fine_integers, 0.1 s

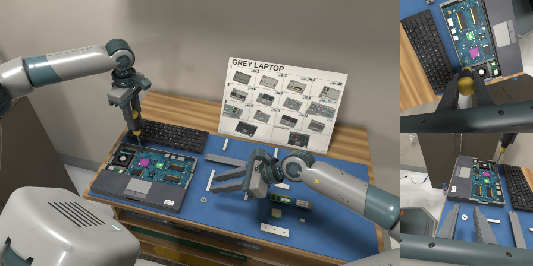R 467 -183 940, 15 78 -61, 98 -19 -1, 32. L 653 103 995, 0 0 -100, -93 36 0, 29. Base. Camera -56 -180 1696, 69 6 -72, 8 -100 0
46710,-18321,93964,-18590,-15241,-9044,3191,65304,10260,99504,17813,-25871,48,2857,0,0,0

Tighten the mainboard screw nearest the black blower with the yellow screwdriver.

46737,-18318,93986,-18586,-15239,-9045,3191,65422,10157,99314,8679,-30170,22,1957,-3,9,3
